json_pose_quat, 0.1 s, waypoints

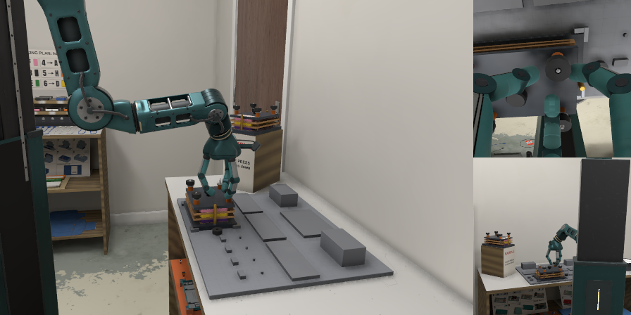R 374 215 100, 0 0 -100, -17 -98 0, 34, tips 0 -24 152, 24 14 153, -21 12 152. Base. Camera 567 -718 425, -16 96 -24, 98 17 3
{"arm": {"position": [0.374, 0.215, 0.100], "rotation": [0.002, -0.996, 0.087, -0.001], "gripper": 0.034, "thumb": [0.000, -0.024, 0.152], "index": [0.024, 0.014, 0.153], "middle": [-0.021, 0.012, 0.152]}, "base": [0.000, 0.000, 0.000]}

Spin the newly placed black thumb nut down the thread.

{"arm": {"position": [0.376, 0.201, 0.100], "rotation": [0.001, -0.996, 0.087, 0.000], "gripper": 0.031, "index": [0.019, 0.011, 0.151]}}
